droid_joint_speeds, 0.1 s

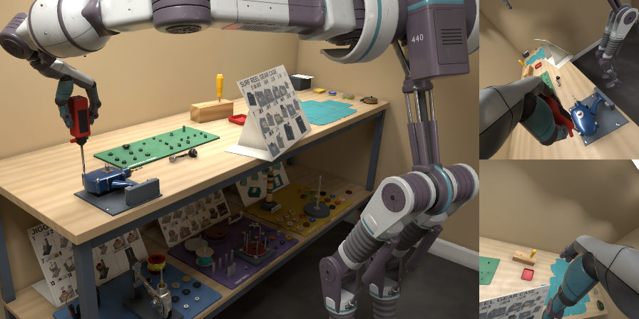R joints 119 21 -62 112 70 -114 81, 596 66 567, 0 0 -100, 100 0 0, 119, tips 21 -14 152, 30 130 154, 6 130 155. L joints 87 105 -85 69 137 -87 -109, 318 856 223, -2 2 -100, -39 92 2, 36, tips 22 -29 153, 30 -85 154, 6 -85 154. Torso joints 498. Base. Camera -923 989 584, 83 -42 -37, -44 -90 3

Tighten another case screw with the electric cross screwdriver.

[0.00, 0.01, 0.01, 0.01, 0.00, 0.00, 0.00, 0.00, 0.000, 0.000, 0.000, 0.000, 0.000, 0.000, 0.000, 0.000, 0.000, 0.00, 0.01, 0.00, 0.02, 0.00, 0.01, 0.01, 0.83, 0.000, 0.000, 0.000, 0.000, 0.000, 0.000, 0.000, 0.000, 0.000, 0.000, 0.000, 0.000, 0.00]
